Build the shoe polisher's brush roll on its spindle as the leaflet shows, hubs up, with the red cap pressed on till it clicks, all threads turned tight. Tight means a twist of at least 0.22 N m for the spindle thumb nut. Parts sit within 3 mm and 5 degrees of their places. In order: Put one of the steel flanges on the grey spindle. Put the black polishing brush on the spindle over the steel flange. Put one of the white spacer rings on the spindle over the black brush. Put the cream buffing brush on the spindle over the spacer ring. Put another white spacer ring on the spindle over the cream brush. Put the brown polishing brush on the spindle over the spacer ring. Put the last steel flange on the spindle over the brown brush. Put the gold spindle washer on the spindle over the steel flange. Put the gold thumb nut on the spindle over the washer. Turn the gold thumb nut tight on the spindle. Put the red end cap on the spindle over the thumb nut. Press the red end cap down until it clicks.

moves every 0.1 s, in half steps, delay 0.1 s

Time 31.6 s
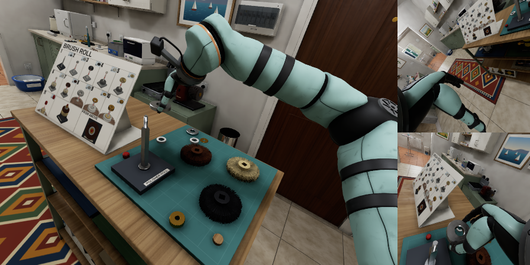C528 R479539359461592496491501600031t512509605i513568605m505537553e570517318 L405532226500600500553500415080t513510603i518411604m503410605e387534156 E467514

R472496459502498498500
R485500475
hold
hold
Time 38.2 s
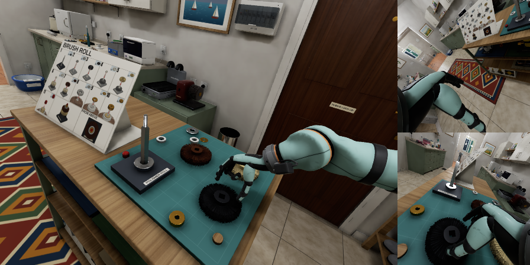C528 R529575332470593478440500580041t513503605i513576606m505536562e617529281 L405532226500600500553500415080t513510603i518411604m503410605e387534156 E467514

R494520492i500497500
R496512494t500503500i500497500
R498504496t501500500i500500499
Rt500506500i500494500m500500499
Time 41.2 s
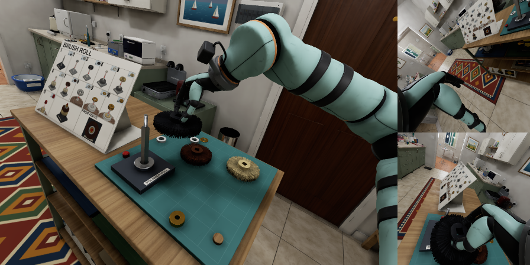C528 R492536345466593484460501592021t513516604i512562605m505538553e585519312 L405532226500600500553500415080t513510603i518411604m503410605e387534156 E467514

R429488527502514502500
R447500520502510500500
R468504511502506500500
R486504505502504502500
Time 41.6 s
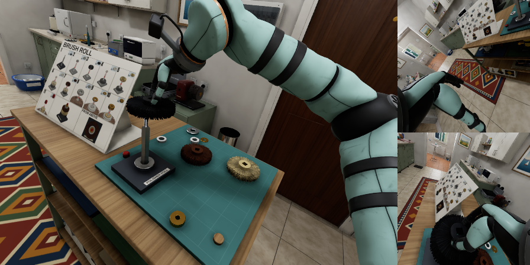C528 R476532350465593488469501595021t513516604i512562605m505538553e569515317 L405532225500600500553500415080t513510603i518411604m503410605e387534156 E467514

hold
hold
hold
R502510500500498500500
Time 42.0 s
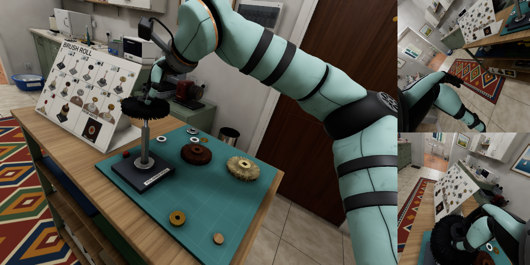C528 R474533351464593489471500596021t513516604i512562605m505538553e567515317 L405532225500600500553500415080t513510603i518411604m503410605e387534156 E467514

R502522500500496500500
R502534500
R502540498
R502536498
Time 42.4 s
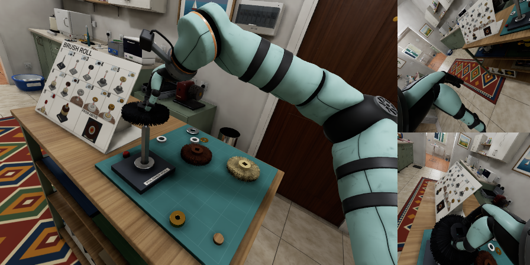C528 R474538351464593488469500595021t513516604i512562605m505538553e568517318 L405532225500600500553500415080t513510603i518411604m503410605e387534156 E467514

R502526498
R502522498
R502524498
R504540500
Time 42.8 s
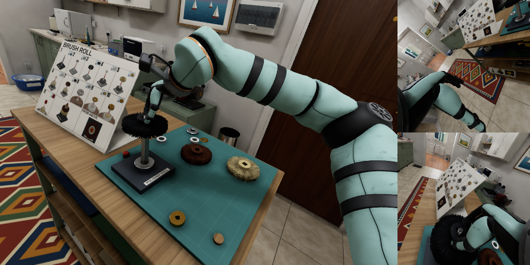C528 R474546351464593488469500595021t513516604i512562605m505538553e569520319 L405532225500600500553500415080t513510603i518411604m503410605e387534156 E467514

R502554500
R502564500
R502570498
R502568498
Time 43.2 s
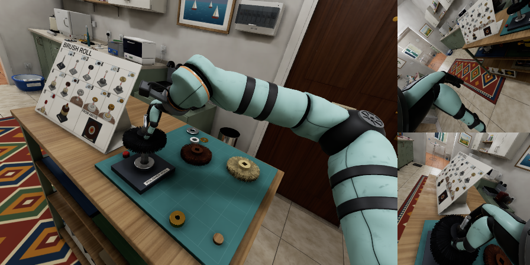C528 R474558351464593488469500595021t513516604i512562605m505538553e571525321 L405532225500600500553500415080t513510603i518411604m503410605e387534156 E467514

R502560498
R502542498
R502524498t500520495
R502508498
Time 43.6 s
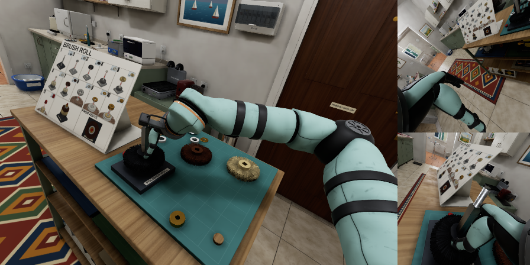C528 R474571351464593488469500595021t513516604i512562605m505538553e572530322 L405532225500600500553500415080t513510603i518411604m503410605e387534156 E467514

R502500498
hold
hold
Rt500510498i502490498
Rt501500500i500499500
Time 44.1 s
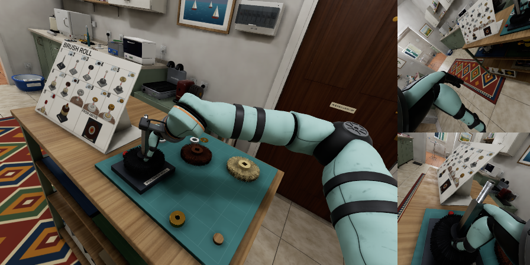C528 R474572351464593488469500595021t512516604i512562605m505538553e572531322 L405532226500600500553500415080t513510603i518411604m503410605e387534156 E467514

Rt500499500i500501500
Rt500499500i500501500
Rt500498500i500502500
Rt500498500i500502500
Rt500493500i500507500m500499503
Rm500499506
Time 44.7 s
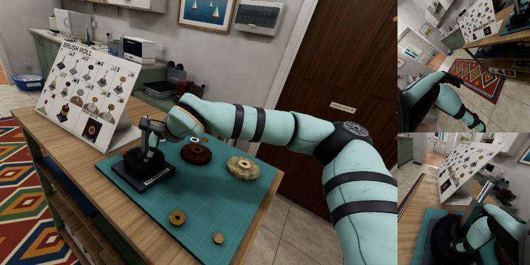C528 R474573351464593488469500595027t512512604i512565605m505538553e572531322 L405532225500600500553500415080t513510603i518411604m503410605e387534156 E467514

Rt500494500m500499506
Rt500499500i500501500m500500505
R504490500m500500504
R508476504
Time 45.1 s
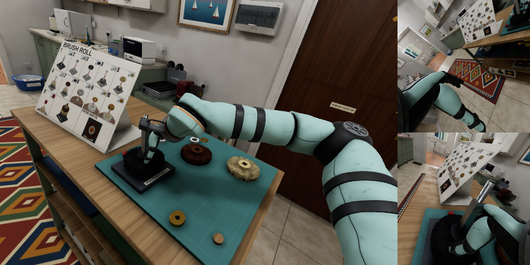C528 R474572351464593488469500595034t512507604i512571605m505536560e572531322 L405532225500600500553500415080t513510603i518411604m503410605e387534156 E467514

R519470519
R532474541
R539482566e510500496
R538492588e496504502
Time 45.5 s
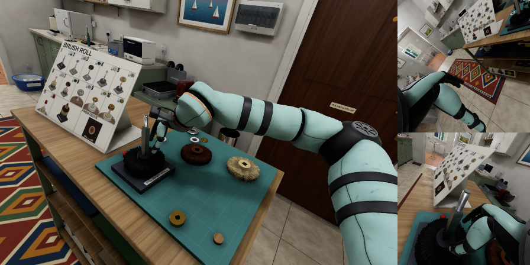C528 R478567358464593488469500595034t512507604i512571605m505536562e574530321 L405532225500600500553500415080t513510603i518411604m503410605e387534156 E467514

R530504599500502500500
R517520603
R506530598502504500500
R502536588
